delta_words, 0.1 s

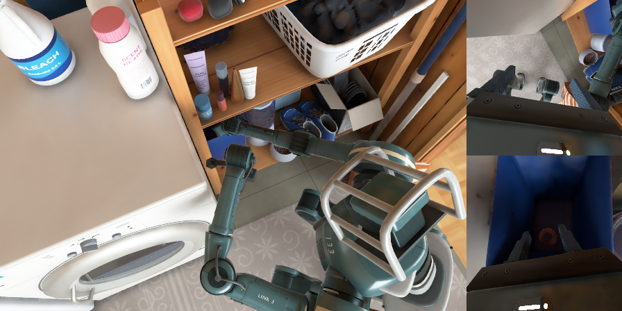R -168 1457 764, -37 80 47, 81 3 59, 56. L -51 1081 363, 0 100 0, 38 0 92, 110. Camera 1778, -7 92 39, 100 7 0

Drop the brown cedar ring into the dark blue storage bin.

R right 0 open 12 L right 0
